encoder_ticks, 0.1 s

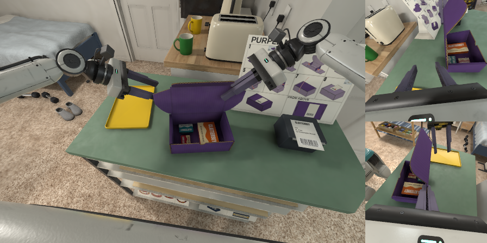R joints 78 34 -73 67 119 -80 -71, 544 -85 156, -14 69 -71, 98 18 -1, 2. L joints 69 62 -75 98 111 -42 -51, 561 166 136, 39 -70 -60, -91 -38 -14, 61. Torso joints 398. Base. Head 8 52. Camera 144 10 500, 61 8 -79, 13 -99 0
2939,2439,1217,2813,3406,1133,1239,2,2830,2748,1194,3162,3314,1575,1467,61,398,0,0,2048,2134,2640

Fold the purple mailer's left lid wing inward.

2935,2439,1216,2814,3404,1137,1237,0,2829,2767,1182,3196,3330,1570,1462,61,403,0,0,2048,2134,2640
